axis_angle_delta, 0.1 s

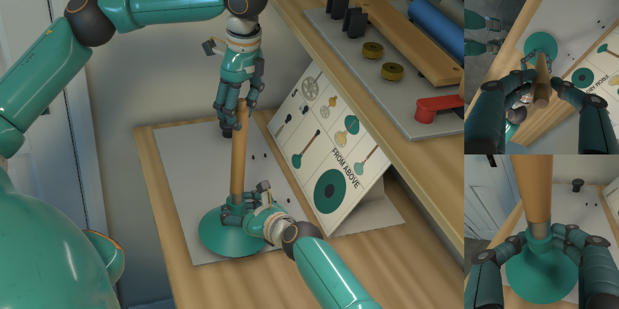R 492 51 100, 16 90 -41, 99 -17 0, 31, tips 0 -27 145, 12 22 146, -12 20 146. L 492 61 322, 1 1 -100, 98 20 1, 21, tips 0 21 145, 12 -15 146, -12 -19 147. Base. Camera -92 -597 944, 51 59 -63, 77 -63 3

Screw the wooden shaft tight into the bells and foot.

right position: 0.0 0.0 -0.1; rotation: 0.04 -0.15 0.99 0.2; gripper: 1.6; thumb: 0.0 2.4 -0.9; index: 0.0 -2.1 -0.8; middle: 0.0 -1.8 -0.7
left position: 0.1 -0.1 1.3; rotation: 0.55 0.38 -0.75 0.1; gripper: 3.0; thumb: 0.0 0.6 0.0; index: 0.0 -0.9 0.0; middle: 0.0 -0.6 0.0
base: 0.0 0.0 0.0
